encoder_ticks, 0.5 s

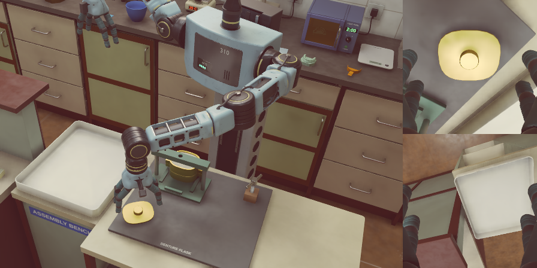R joints 2 133 24 104 -41 98 117, 367 -311 377, 0 0 -100, 0 100 0, 112, tips 19 -66 131, 19 66 131, -19 66 131, -19 -66 131. L joints 91 7 -102 41 -80 83 -3, 616 97 82, 0 0 -100, 81 -59 0, 104, tips 19 60 131, 19 -60 131, -19 -61 131, -19 61 132. Torso joints 699. Base. Camera 1216 701 1036, -64 -43 -63, -60 80 7
2072,3564,2316,3235,1579,3165,3377,112,19,-66,131,19,66,131,-19,66,131,-19,-66,131,3085,2124,883,2512,1136,2988,2018,104,19,60,131,19,-60,131,-19,-61,131,-19,61,132,699,0,0,2048

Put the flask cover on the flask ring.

2072,3564,2316,3235,1579,3165,3377,112,19,-66,131,19,66,131,-19,66,131,-19,-66,131,3070,2126,875,2563,1126,2963,2071,65,19,38,131,19,-40,131,-19,-41,131,-19,42,131,699,0,0,2048
